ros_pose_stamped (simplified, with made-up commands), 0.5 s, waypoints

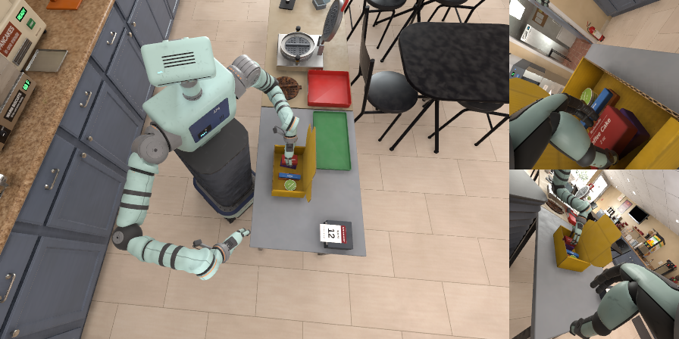R 471 -223 238, 2 18 -98, 9 98 18, 55, tips 13 5 105, 18 72 106, 3 73 105. L 344 228 66, 13 12 -98, -65 76 0, 49, tips 13 -6 105, 18 -67 105, 3 -67 105. Base. Camera 600 -229 1171, -29 25 -93, 70 71 -3
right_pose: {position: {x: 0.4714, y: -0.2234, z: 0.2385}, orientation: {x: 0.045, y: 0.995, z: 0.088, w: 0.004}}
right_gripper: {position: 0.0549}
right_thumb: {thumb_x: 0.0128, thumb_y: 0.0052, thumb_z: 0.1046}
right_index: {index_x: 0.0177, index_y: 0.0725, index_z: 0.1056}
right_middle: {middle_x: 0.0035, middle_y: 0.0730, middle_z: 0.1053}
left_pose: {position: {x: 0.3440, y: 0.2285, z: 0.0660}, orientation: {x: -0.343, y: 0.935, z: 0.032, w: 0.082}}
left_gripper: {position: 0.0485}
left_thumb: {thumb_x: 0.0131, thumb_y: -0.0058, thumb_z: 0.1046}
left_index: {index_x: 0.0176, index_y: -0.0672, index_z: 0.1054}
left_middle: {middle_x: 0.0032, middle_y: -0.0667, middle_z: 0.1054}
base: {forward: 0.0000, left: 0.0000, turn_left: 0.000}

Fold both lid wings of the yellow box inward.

right_pose: {position: {x: 0.4689, y: -0.2221, z: 0.2389}, orientation: {x: 0.045, y: 0.995, z: 0.088, w: 0.003}}
right_gripper: {position: 0.0378}
right_thumb: {thumb_x: 0.0132, thumb_y: 0.0108, thumb_z: 0.1041}
right_index: {index_x: 0.0177, index_y: 0.0673, index_z: 0.1053}
right_middle: {middle_x: 0.0035, middle_y: 0.0676, middle_z: 0.1049}
left_pose: {position: {x: 0.3896, y: 0.1665, z: 0.1510}, orientation: {x: -0.374, y: 0.923, z: -0.006, w: 0.085}}
left_gripper: {position: 0.0617}
left_thumb: {thumb_x: 0.0130, thumb_y: -0.0024, thumb_z: 0.1047}
left_index: {index_x: 0.0176, index_y: -0.0762, index_z: 0.1054}
left_middle: {middle_x: 0.0032, middle_y: -0.0757, middle_z: 0.1054}
base: {forward: 0.0002, left: 0.0001, turn_left: 0.000}
